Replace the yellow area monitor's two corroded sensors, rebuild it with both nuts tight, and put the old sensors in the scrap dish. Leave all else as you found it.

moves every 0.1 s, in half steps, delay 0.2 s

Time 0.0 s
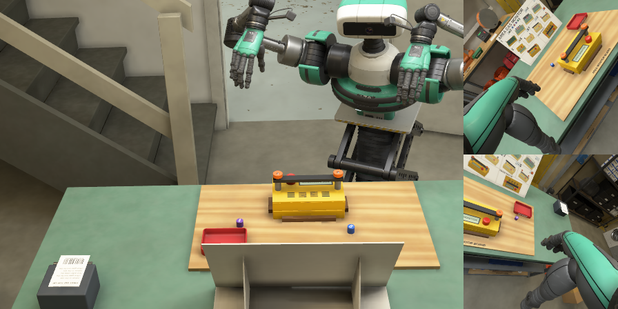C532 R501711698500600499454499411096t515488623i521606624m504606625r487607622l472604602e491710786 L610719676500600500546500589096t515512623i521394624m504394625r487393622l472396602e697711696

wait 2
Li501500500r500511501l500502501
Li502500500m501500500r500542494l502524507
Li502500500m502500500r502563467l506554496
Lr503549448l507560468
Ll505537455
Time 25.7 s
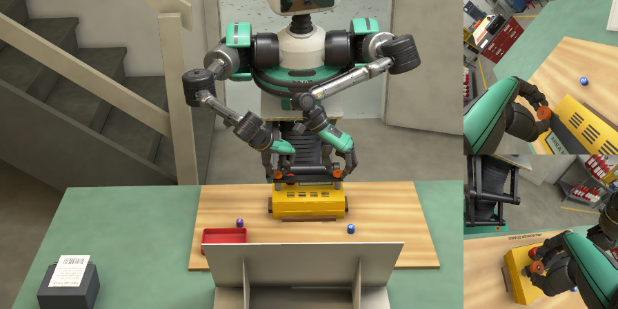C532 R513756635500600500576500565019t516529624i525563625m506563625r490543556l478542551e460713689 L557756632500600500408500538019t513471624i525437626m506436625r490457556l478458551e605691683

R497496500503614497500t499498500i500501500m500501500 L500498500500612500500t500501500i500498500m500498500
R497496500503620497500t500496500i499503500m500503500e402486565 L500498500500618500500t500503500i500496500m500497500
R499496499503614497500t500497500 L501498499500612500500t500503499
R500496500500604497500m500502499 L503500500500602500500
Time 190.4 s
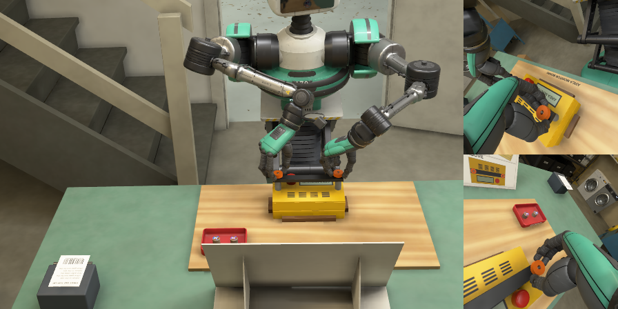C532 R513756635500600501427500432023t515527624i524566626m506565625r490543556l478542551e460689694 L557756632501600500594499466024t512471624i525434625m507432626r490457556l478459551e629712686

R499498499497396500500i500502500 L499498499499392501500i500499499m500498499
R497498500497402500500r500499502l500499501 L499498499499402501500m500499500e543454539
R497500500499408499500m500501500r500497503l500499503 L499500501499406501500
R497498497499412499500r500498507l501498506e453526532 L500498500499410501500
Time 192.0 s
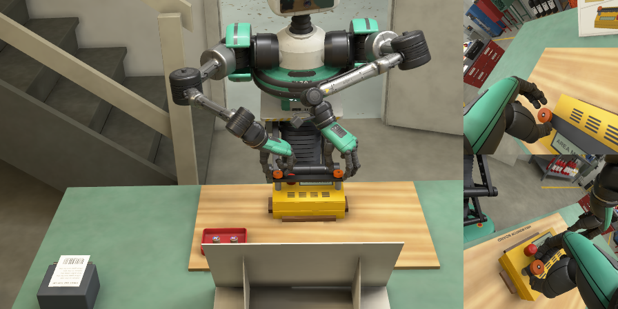C532 R513756635500600499582500557030t514524624i524570626m507569625r490541566l479539560e457713690 L558756632499600500411500546031t514476625i524431625m507430626r490459564l479461558e609690684

Lr500501501
hold
hold
Rt501501500i500499500 Lt500498500i500501500m500501500
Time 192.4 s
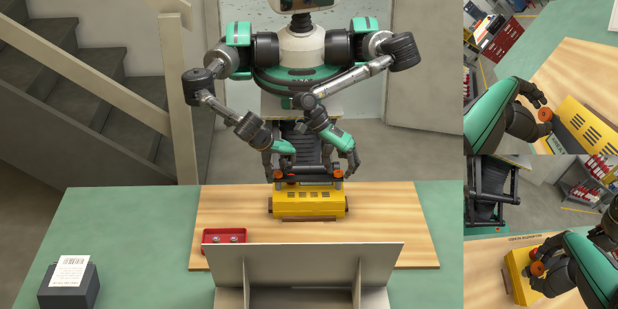C532 R513756636500600500575500566030t514524624i524570626m507569625r490541566l479539560e460712689 L557755632500600500407500537030t515476625i524431625m507430626r490460565l478461559e606690683

R503500500499502501500t501505500i500494500m500495500 Lt500494500i500505500m500506500
R501500501 L499500501500502500500
R500500500500502500500t500505500i500494500m500495500 Lt500499500i500505500m500506500
R500500500500510500500t500503499i500499499m500500499 L501500501500510500500t500495498i499501499m500501499
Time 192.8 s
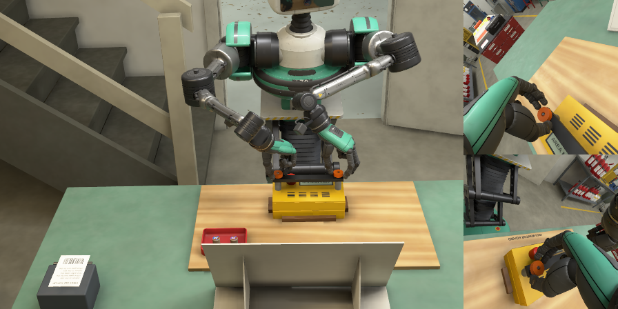C532 R513756636500600500576501565024t515527624i524565626m507565625r490541566l479539560e460712689 L557756632500600500408500538024t515473625i524434625m507435626r490460566l478461559e606690683

R500500500500552500500t501513497i499494498m499495498r500500498l500501498 L501500499500550500500t501485495i499505498m499505497r500499498l501499498e539488512
R499498499501594499500t503523492i498489496m499490496r500500497l500500497 L503500497500594500500t502474491i498510496m499509495r500500497
R497494500501616499500t504527490i498487495m499489495r500500497l501500497 L501496499499616499500t503471489i498511496m499511495r500500497l501500497e596486532
R500494500501618499500i497486495m500489495r500500497l501500497 L503496497497618500500t502472490r500500497l500500498
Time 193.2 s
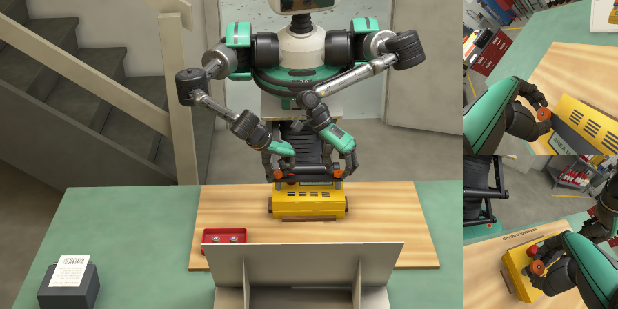C532 R513757635499600500594501534019t514530624i524564625m506564625r490541564l479539558e450713694 L557756632500600501427499568019t516471624i523438624m506437624r490459564l479460558e614689685

R501494499500610497500i497484495m500487495r500500497e430472557 L506496497499610501500r500500497l500500498e593506538
R501494499499602496500r500500497l500500498 L506496497499602501500t501473490r500500497l501499498
R501494499499594496500r500500497l500500498 L504496496499596501500t500473490i499511497r500500497l501499498
R501494499500590497500 L504496496499592501500
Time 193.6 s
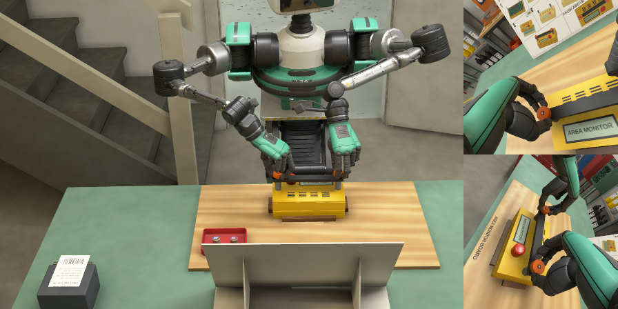C532 R513757636498600500589501454018t514530624i524564625m506563625r490541560l479539555e435708705 L557756633501600501500499600018t518470624i523437624m505438624r490460560l479460555e633690693

R503496500501588499500r500501497l500501498 L504498496499590501500t498474490r500499498l500500498e541524522
R503496500501588499500 L504498496499588501500
R503496500501586499500 L503498494499586501500
R501498499501586499500 L503498494499588501500i498512496r499499498l500499499e506560489
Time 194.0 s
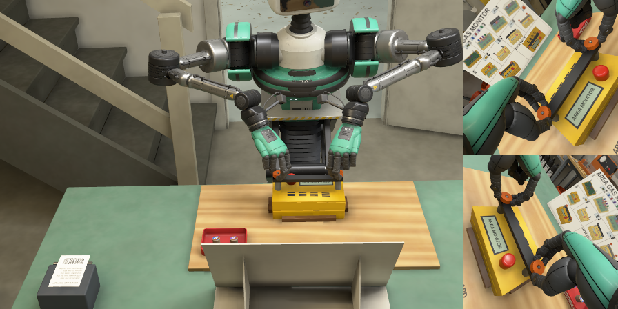C532 R513757635500600500541500409018t514530624i524563625m506563625r490541557l479540552e435702707 L557756633501600501562499578018t517470624i524437625m505437624r491459558l479460553e642696698

R501498499501592501500t505526490i497486495r499501499l500501499 L501498496500592503500e495588477
R503498500501598501500 L503498497500598503500
R503500500503606500500 L503498497501606501500t497475490m501510496r500498499l500499499
R500500500503614500500 L503498497501614501500
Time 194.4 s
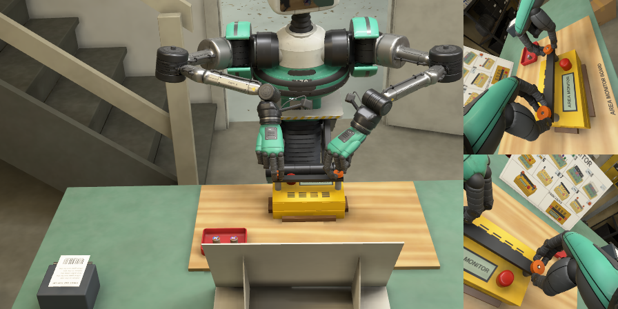C532 R513756635500600499475499403018t514530624i524563625m506563625r490542556l478541551e444699700 L557756633501600500597499522018t517469624i524436625m505437624r490458556l478459552e641710693

R500500500504620501500e598498452 L501498499501618501500
R501502501506620500500e606476463 L500500500501620501500e382498451
R501500501504590501500e587468480 L497498500501590501500t501477491i498513495m499514494
R501500501501542501500 L497498500501544501500
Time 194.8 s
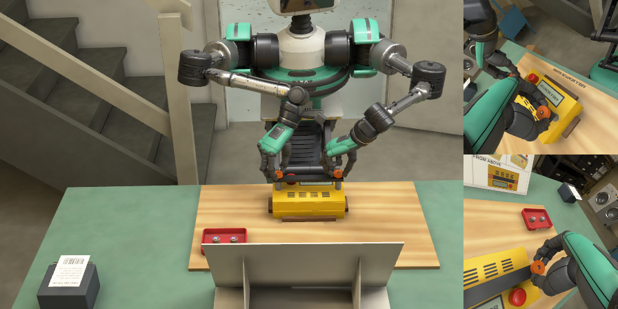C532 R513756635500600499411500455018t514530624i523563625m506563625r490542556l478541551e464696690 L557756632500600500581500441018t513468623i524437625m507435625r490457556l478458551e621714683

L499498501
R501500501503502500500
hold
Lt503475491i497511496m500512495
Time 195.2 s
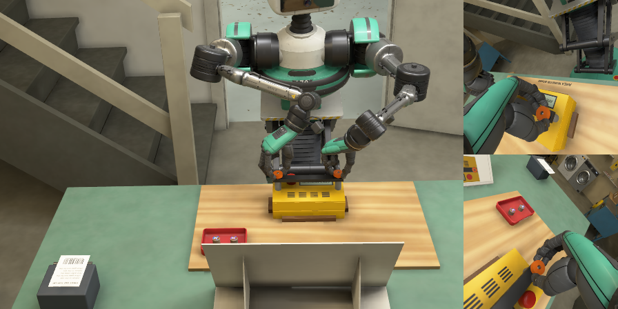C532 R513756635499600499404499473018t514530624i523563625m506563625r490542556l478541551e469694689 L557756632500600500568501427018t513469624i524438624m506436625r490457556l478458551e615713681

hold
Rt505519494i499490497m500491496 Lt502482495i498508498m500509497
R500498503t501506499i500497499m500497499e501490501 Lt500495498i500503499m500503499e499500499
R499498501500486500500t500499500i500501500m500501500e499478507 L500496500500486500500t500501500i501500500m500499500
R500498500500444500500t499499500i499501500m500501500e464470521 L500498500499444499500i501499500
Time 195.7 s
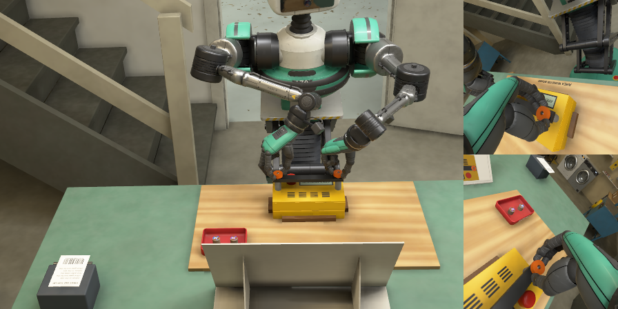C532 R513756635499600500404499473019t514529624i524564625m506563625r490542556l478541551e470693690 L557756632500600501568500427019t513470624i524437625m506435625r490457556l478458551e615713681

R500498500500402500500t500499500i499502500m500502500 L501498499499402499500t500501500i500498500m500498500
R499498501499384501500t500498500i500502500m500502500 L501498499500382500500t500502500i500498500m499498500e611492551
R499498501497384500500t500497500i500504500m500504500 L501498499500382500500i499498500m499498500
R499496499497392500500 L501500499499390501500i499499499
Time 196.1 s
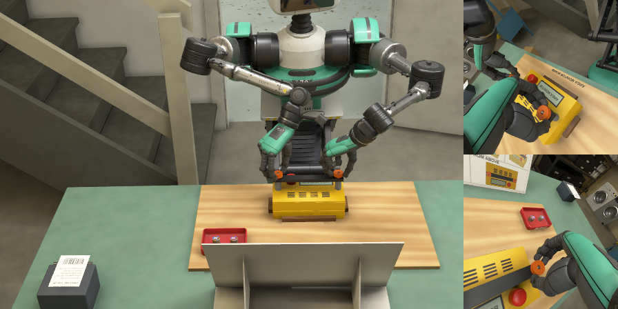C532 R513756635499600501437500422024t514527624i524566626m506566625r490542556l478541551e457689696 L557756632501600500598499479024t513472624i525434625m506432625r490457556l478458551e632712687

R499496499497400500500i500502500m500502500r500499502l500499502 L500500500499398501500t500501500m500500499e550466540
R499498499499406499500t501499500r501497503l501497503 L500498500499404501500
R497498500499410499500r500499506l501499505 L500498500499408501500
R496500499499412499500r500500504l501500503e463524528 L500500500499410501500t500501499
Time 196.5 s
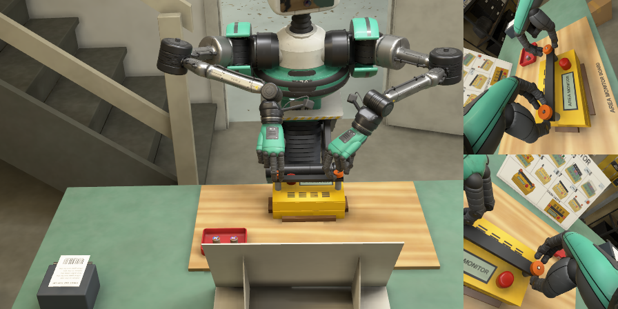C532 R514756635499600500508500400030t514524624i524569626m506569625r490541558l478540553e440694705 L557756632501600501585499553027t513474624i524432624m506432624r490457556l478458551e643706696

R497498497499414499500r500499503l500499503 L500500497497412500500t501502500i500500501m500500501r500500503l500500502
R499498496499416499500r500500502l500500502 L501500499499412499500i500499501m500499501r500501504l501502505
R499496496499414499500r500501503l500500502e496550490 L500498500500412500500t501501501r500504505l501503504
R499500499500410500500r500500502e507568479 L499500501500408500500r500501504l501502504
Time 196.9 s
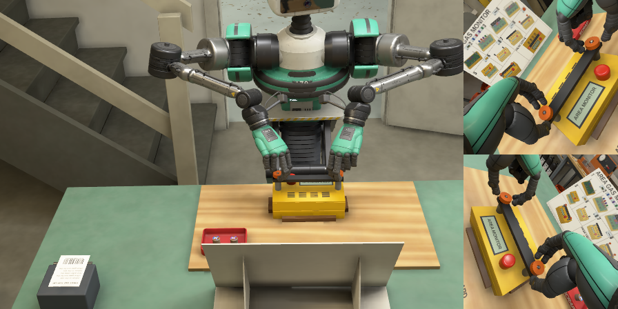C532 R514756635498600500567501426030t514524624i524569626m506569625r490540563l478538557e435700708 L557756632500600500535500594029t514475624i524432625m506431625r490457558l478459553e642701696

R500502500500404500500r500500502l501500502 L499500501501402499500t501500500i500499500r500499504l500500503
R500504500500396500500 L500500500501394499500t501500500m501500500r500499503l500500503
R500504500500386500500l500500501 L500504500501386499500
R503502500500380500500 L499502501503380497500r500501501e390500459
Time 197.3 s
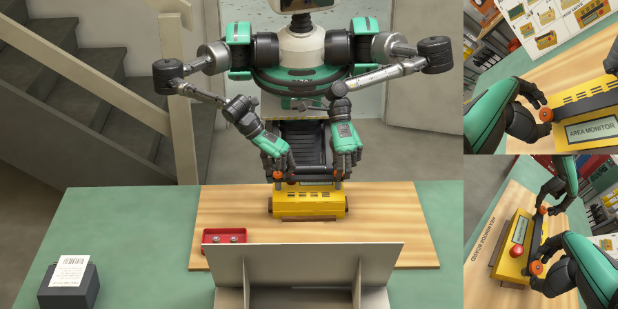C532 R513756635499600499599501489030t514524624i524569626m506569625r490540566l479539559e440711701 L557756632499600500465499594030t514476624i524431625m506431625r490458563l479460558e628697688

R504502501501382501500 L499502504503380497500r500501501l500500501e387478473
R503500503501416501500 L499500504501416496500t501499500e417472489
R501498504501462501500 L499496504501464496500r500501501
L500496506501490499500
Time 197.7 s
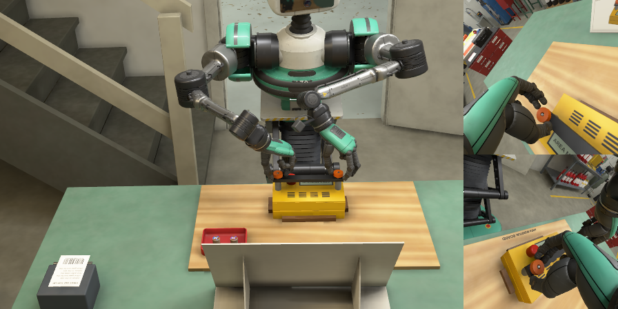C532 R514756635501600500578500562030t514524624i524569626m506569625r490540566l478539560e459714690 L557756632500600499409500541030t515476624i524431625m507431625r490459565l478461559e608694683

Lr500500501
hold
Rt501501500i500498500 Lm500501500
Rt501505500i500495500m500496500 L499500499500502500500t500495500i500504500m500505500e497492503
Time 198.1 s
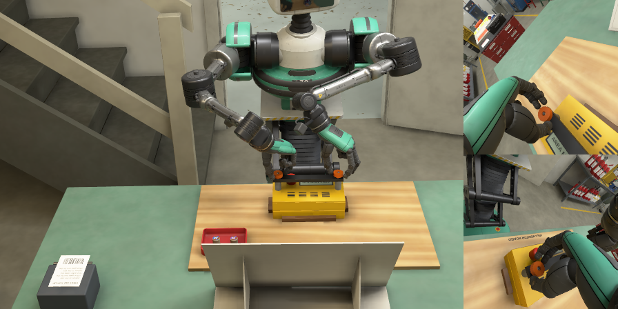C532 R513756636500600500576500565030t514524624i524569626m506569625r490540566l478539560e461714689 L557756632500600500407500537030t515476624i524431625m507431625r490460566l478461559e607694682

R500498500499502501500i500495500 Le496486504
R500498500t500504500i500494500m500496500 L499498501500502500500t500501500i500504500m500505500
R500498500500504500500t500499500m500496500 L501498501500504500500t500502500i500504500m500504500e496484504
R501498499500526500500t501509498i499495499m500497499 L501500499500526500500m499500500e513478510
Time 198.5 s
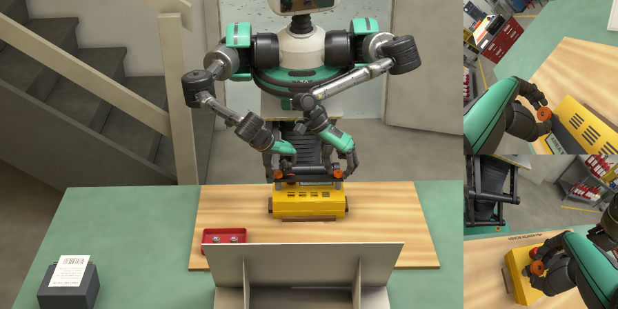C532 R513756635499600500576501565023t515527625i524565626m506565625r490540566l478539560e460714689 L557756632500600500408500538024t515474625i524435625m507435626r490460566l478461559e606692683

R500498500500556500500t502523492i498489496m500492496r500500497l501501498 L500498500500556500500t500497499i499500500m499502499
R497498500501574499500t504535485i497484493m500487493e426498539 L500498500500574500500t501483496i499505498m499507497r500500498l501500499
R499496499500578497500t505535485i497482493m500486493r500500497l501500497 L500496500500578500500t503471490i498511496m500514494r500500497l501500497e571502518
R500494500500580497500i497481493m499485493r500500497l500500498 L503498500500578500500t503465485i498515494m500517491
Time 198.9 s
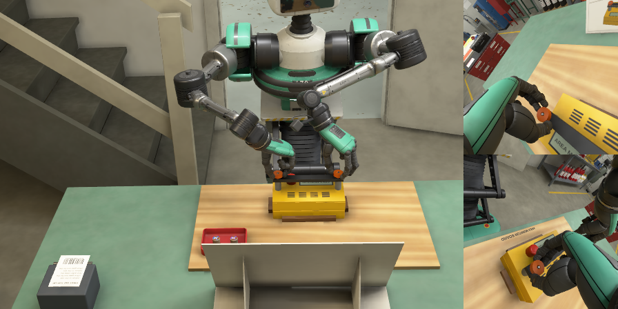C532 R513757635499600500594501535018t514530624i524564625m506563624r490540564l479540558e451714694 L557756632500600501426500568021t515473624i523437625m506437625r490460565l479461559e613688686

R500494500500580497500l500500498 L504498499499580501500t503466486m499517492r500500497l500500497
R500494500500578497500r500500497l500500498e450476543 L503496497499580501500i497515495r500500497
R501494499501578499500l501501498 L503498497499578501500r500500497l500500498
R501494499501580499500r500501497l501501498 L503498497500578500500t501466485r500500497l501499498
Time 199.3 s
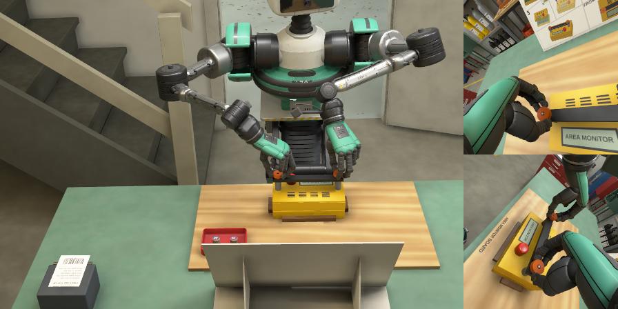C532 R513757635499600500597501477017t514531624i525563625m505562624r490540561l479540555e438711703 L557756632500600501477499597017t517471624i524438624m504439624r490460561l479460555e628691690

R500494500501580499500 L504498499500580500500e553518529
R501494501500578500500r500501498l500500498 L504498496499580501500i499516494r500499497l500499498
R501496501500578500500 L504498496499578501500
R503496500501580499500 L506498497501578501500t499467486l500499498
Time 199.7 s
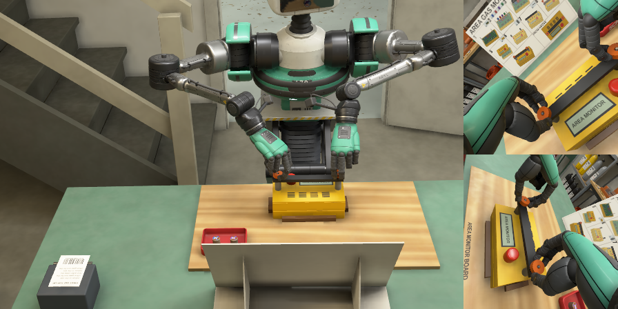C532 R513757635499600500568501426017t514531624i525563626m505562624r490541558l479541553e434705708 L557756633501600501536499593017t518471624i523438625m504440624r490459558l479459553e640695696

R503496500501580499500i496480492r499501499l500501499e520474486 L503500497501580501500r499499499
R501496499500580500500 L503500497501580501500
R501498499500580500500 L503498497500580503500t498468486r499499499l500500499
R500498500503580500500t507533485r500501499e551478464 L501500499501580501500
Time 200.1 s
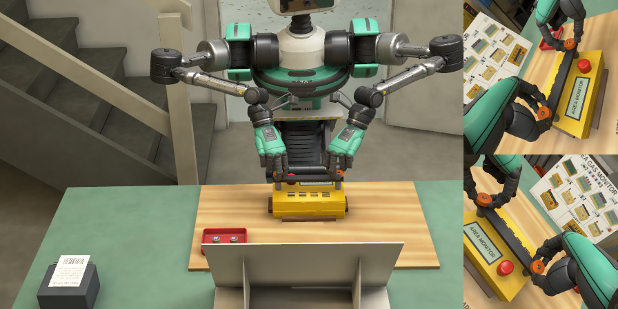C532 R513756635500600500515500401017t514530624i524563625m505562624r490542557l478541551e438700705 L557756632501600500581499558017t517470624i525438625m504440624r490458557l479458551e643701697

R500498500503582500500 L501500499501580501500t498470487i496515494m502514493r500499499
R500498500501582501500 L501498499501580501500e458522468
R500498500501580501500 L501498499501580501500
R500500500503580500500 L503500500501580501500t500469487i497516494m499517493
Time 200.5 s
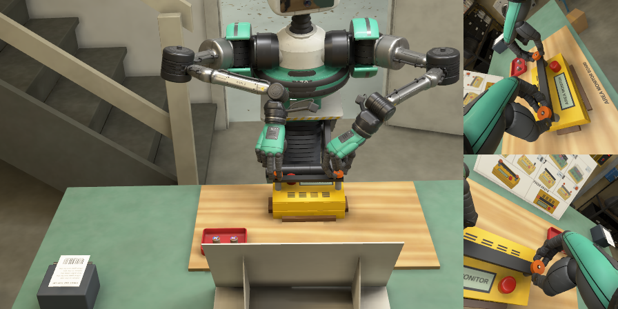C532 R513756635500600499457499410017t513530624i524563625m505562624r490543556l478542551e449697697 L557756632501600500600499503018t516470624i524438625m507438625r490458556l478458551e637708691

R499500501503582500500e567502468 L501500501501580501500
R499500501503582500500t510533486i497482493m500485494e568490475 L500500500501580499500
R499500501503580500500e571476481 L500500500501578499500
R500498503501556501500e554474492 L500498500503556500500
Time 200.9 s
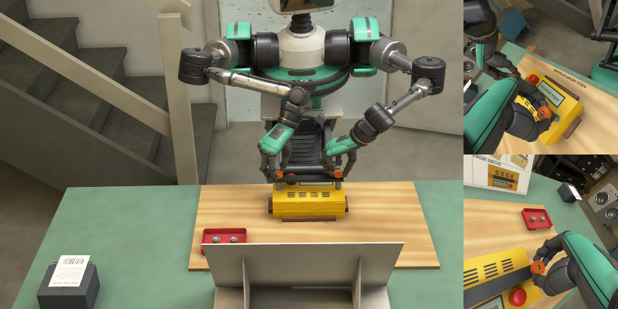C532 R513756635500600499414500449017t512530624i524562625m505563624r490543556l478542551e463696691 L557756632500600499584500446018t515470624i524438625m507437626r490457556l478458550e623711684

R500498503501524501500t511531487i497484494m500486494 L501498501501526499500t501471488m498518492
Rt512529488m500487494
R500498503500498500500 L499498501500496500500
Rt512529488
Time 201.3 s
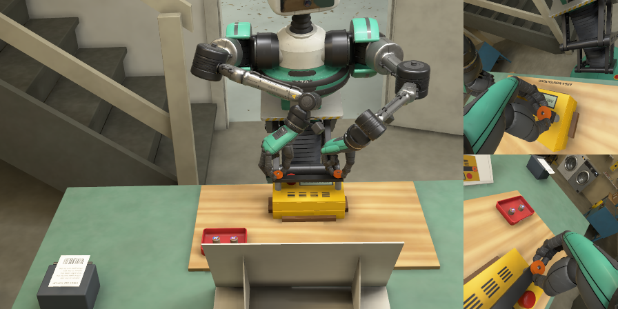C532 R513756635499600500404499472017t511530624i525562625m506563625r490543556l478542551e470693690 L557756632499600500568500427018t515470624i523438625m506437626r490457556l478458550e615711681

Rt512529488
hold
hold
R500498500500498500500t507517495i498491497m499492497 L499496501501498499500t500483495i499509497m500510496
R500498500500496500500t501502500i500499500m500499500e501488504 L499496501501490499500t500498500i500501500m500501500
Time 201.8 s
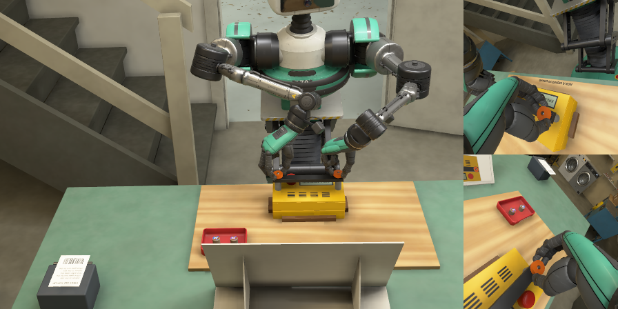C532 R513756635499600499404499471017t512530624i525562625m506563625r490543556l478542551e470693690 L557756632499600500569500428017t515470624i523438625m505438626r490457556l478458550e616711681

R500498500499496499500t500499500i500501500m500501500e501480507 L497496500500450497500t500501500i500499500m500499500
R501496501500496500500t500499500i500502500m500502500e500486506 L499496499500406497500t500501500i499498500m500498500
R501496501500496500500t501499500i500502500m500502500e500492503 L501496499501384499500i499498500m500498500
R501498501500496500500t501498500i500503500m500502500 L503498500501380501500t501501500i500498500m500498500
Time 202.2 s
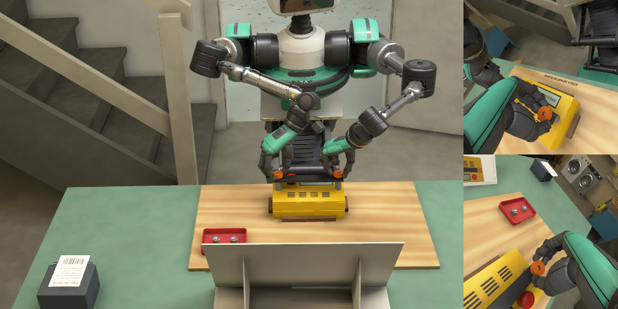C532 R513756635499600499405499468022t511528624i525564626m506565625r490543556l478542551e470690691 L557756632501600500590499457022t514473624i524435625m505436626r490457556l478458550e626711685

R499498501500496500500t502493500i499508500m500508500r500498502l500499502 L501498501499390501500t501504500i500496500m500495500r500502502l500500502e576470552
Rt502490500i499511500m500511500r500498506l500499503 L499498501499402501500t501503500i500495500r500502506l500501503e546448542
R499492501500498500500t502492500m500508500r500500505l501497504 L497500500499408501500t500502500i500497500r500501505l501502506
R500480500i499504500r500500503l501499505 L500500500499410501500i501500500m501499499r500500503l500501503
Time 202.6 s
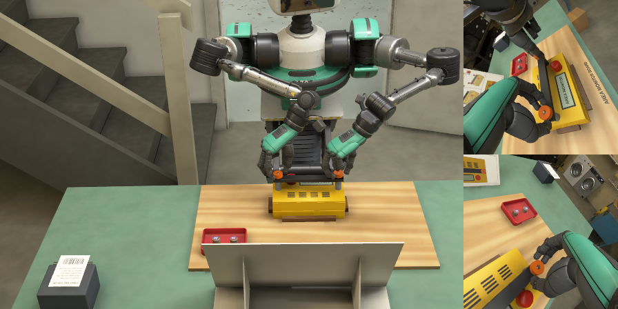C532 R513755635499600499406499465032t513523624i525570626m506571625r490541557l478541552e469690691 L557755632501600500596499527028t515475624i524432625m505432626r490459557l478459552e639707693

R500470500r500500502 L501502501500412500500i500501500r500500502l501502503
R497458500500494500500r500500502l500500503 L499498499500412500500i500501500r500500502l501501503e477448500
R491450503500486500500t501500500r500500502 L499500499499410499500r500500502
R482446504500478500500r500500502l500500502 L500500500499406499500r500500502e448456481
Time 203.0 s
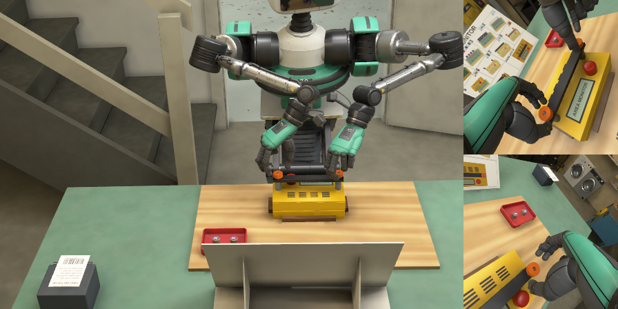C532 R513749635499600499407499463044t514517624i524576626m506576625r490541563l479539558e469687692 L557756632500600501553499585031t515476624i524430625m506430625r490459562l479461557e641694697

R465448507499458501500r500500502 L497498500499396499500r500500502l500500501
R449456511499434501500 L499498501500386497500r500500502l500500501e410468462
R439466512499420499500r500499501 L499498501500380497500
R436476512499418499500r500499501 L497500503500380497500e390490462
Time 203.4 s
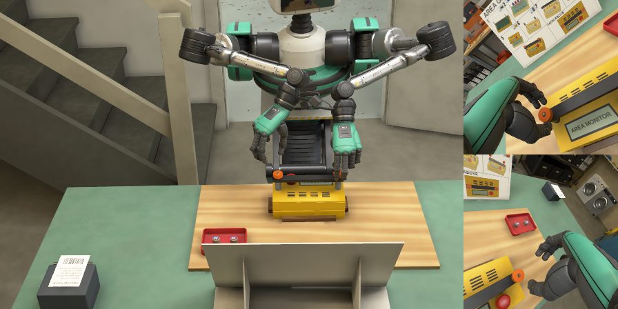C532 R507739637499600499423499436044t515517624i524576626m506576625r490541565l478539560e455682700 L557756632499600501480499598031t515476624i524431625m506430625r490459565l479461559e628686692

R436482512499418501500 L497502503503380497500
R439482512499416501500 L500500503503388497500
R440480511499418501500 L500500503503428497500e438516482
R443482511499422501500
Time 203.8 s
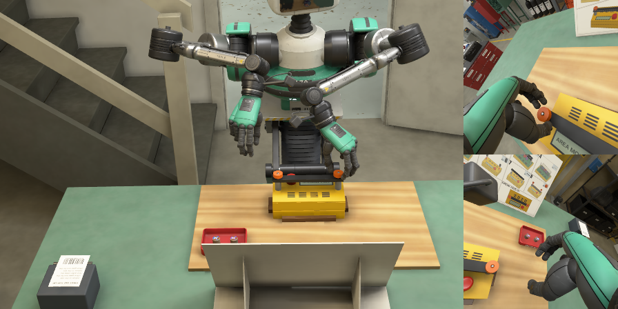C532 R493735639500600499475499403044t515517624i524576626m506576625r490540566l479539560e432689716 L557756632499600500412499548031t515476624i524431625m506430625r490459565l479461559e607687685

R449484511497432500500
R457490508499444501500
R470492504500460500500
R482496501500474500500
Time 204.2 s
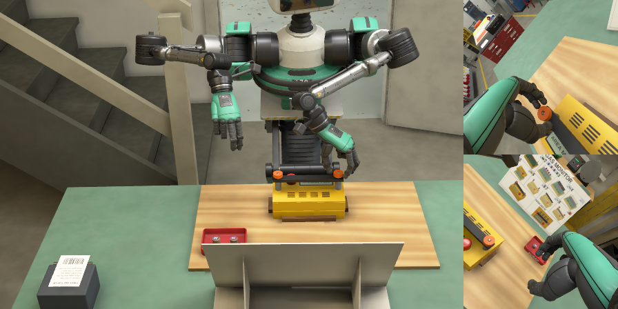C532 R483732642500600499525499403044t515517624i524576626m506576625r490540566l479539560e421698728 L557756632500600501407500538031t515476624i524431625m506430625r490459565l479461559e604688684

R493498501500488500500
hold
hold
hold
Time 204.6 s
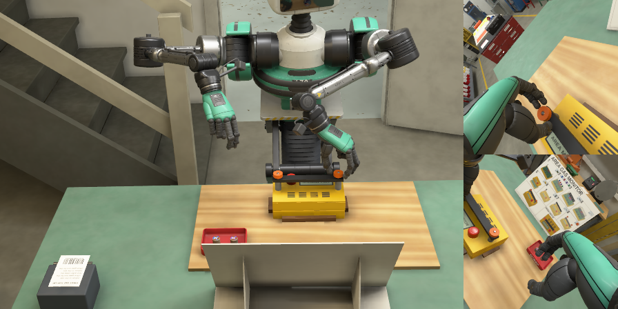C532 R480731642500600499537499407044t515517624i524576626m506576625r490540566l479539560e420699730 L557756632500600501407500538031t515476624i524431625m506430625r490459565l479461559e604688684

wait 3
R500498503 L500498503
hold
L500498500
hold
hold
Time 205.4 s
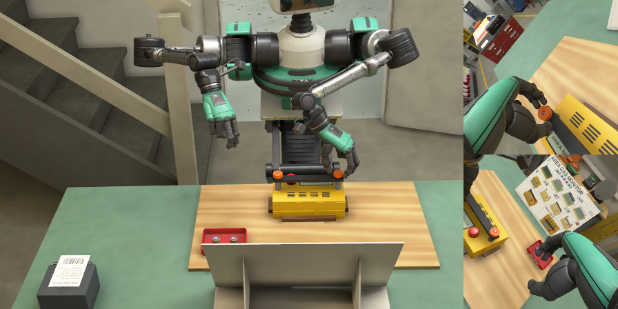C532 R480731642500600500537499407044t515517624i524576626m506576625r490540566l479539560e420699730 L557755633500600501407500538031t515476624i524431625m506430625r490459565l479461559e604688684

Lt500495500i500505500m500504500
L503500500497502500500
Li500505500m500504500
L501500499500504500500t500499500i500505500m500504500
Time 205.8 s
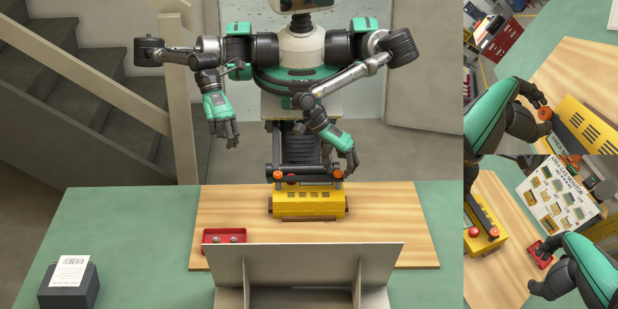C532 R480731642500600500537499407044t515517624i524576626m506576625r490540566l479539560e420699730 L557756632500600500408500538024t515473624i524434625m506433625r490459565l479461559e604687684

L501500499500520500500t500501500m500504500
L500500500500538500500t500494499i499503499m500502500
L500500500500548500500t502479494i498508497m500507497r500500498l500499498
L500500500500552500500t503467487i498515494m499512494r500500497l501500497e539486515
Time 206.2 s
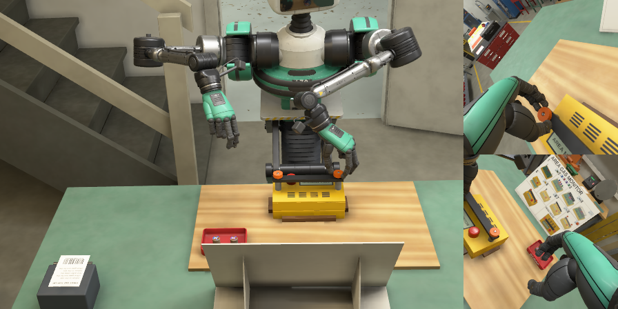C532 R480731642500600500537499407044t515517624i524576626m506576625r490540566l479539560e420699730 L557756632500600500414500551022t515474625i524437626m506436625r490459565l479461559e608687685

L501498499500554500500t503464484i498517493m499515493r500500497l501500497
L501498499500558500500t502465484i497518493m499515493r500500497l501499497
R501498499 L501498496499568501500r500500497l501500498
L503496494499576501500r500500497l500500498e568502526
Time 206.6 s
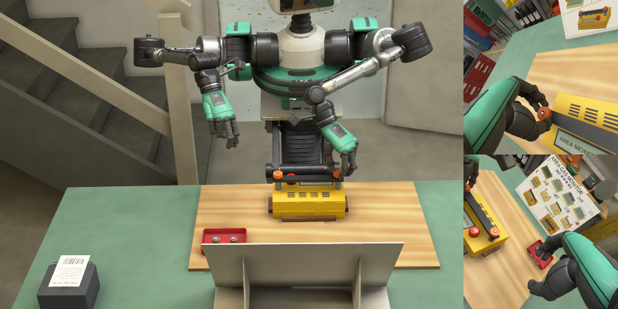C532 R480731642500600499537499407044t515517624i524576626m506576625r490540566l479539560e420699730 L557756632500600501442500581017t517470624i524438625m505437624r490459562l479461556e617685688

Re500494503 L504496496499578501500r500499497l500500498
L503498494499580499500
L503498494499580499500t498466485r500499498l500499498
L501498496499580501500
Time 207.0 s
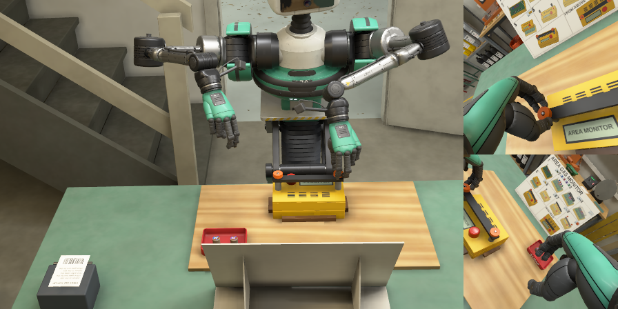C532 R480731642500600499537499407044t515517624i524576626m506576625r490540566l479539560e420699730 L557756633501600501496499600017t520470624i523438625m505439624r490459558l479460553e631687693

L501498496500580503500t496465484m501512494r499499498e548526523
L501498496499576501500
L501498496499558501500t494466484r500499499l500499499
L500498497500540500500
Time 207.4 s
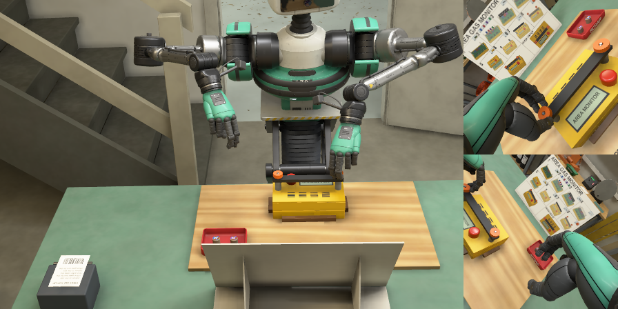C532 R480731642500600500537499407044t515517624i524576626m506576625r490540566l479539560e420699730 L557756633501600500551500586017t521470624i523437625m505439624r490458557l479460552e641692698

L500498497500530500500t492466485m500511495r500499499
L500498497501528501500
L500500500500492500500t490467485
hold
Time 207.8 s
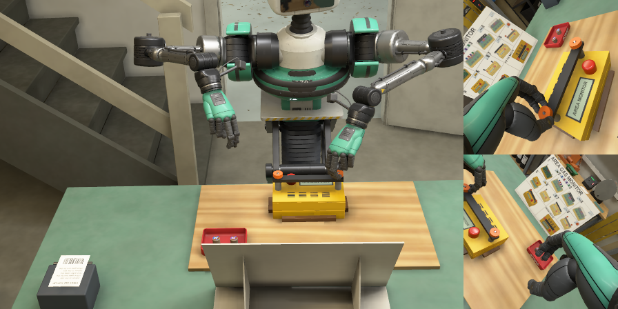C532 R480731642500600499537499407044t515517624i524576626m506576625r490540566l479539560e420699730 L557756632501600500571500571017t522470624i523437625m505440624r490457556l478459551e643696698

hold
Lt491467485m501512494
hold
L500500497500500500500t494481494i499511497m500507497
L499500499500498500500t499498500i500501500m499501500
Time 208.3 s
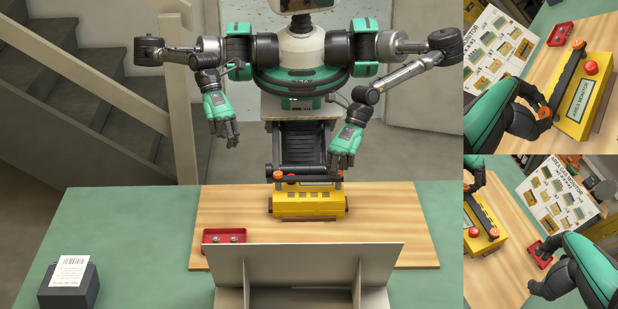C532 R480731642500600499537499407044t515517624i524576626m506576625r490540566l479539560e420699730 L557756633501600499564500577017t519470624i523437625m506439624r490457556l478459551e642695698

L501498499501496499500t500501500i500499500m499499500
L501498499503496500500i499498500m500498500
L500500500501496501500t499501500i499498500m500497500
L500500500500496500500t499501499i500498500m500497500
